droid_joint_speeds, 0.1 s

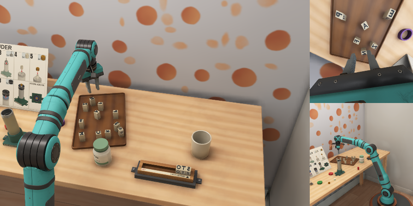R joints 35 21 67 0 92 -43, 723 -458 132, -1 0 -100, -14 99 0, 33. Camera -550 -185 1118, 69 -33 -65, -44 -90 -1

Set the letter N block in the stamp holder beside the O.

[-0.04, 0.01, 0.24, 0.00, -0.26, 0.04, 0.70]
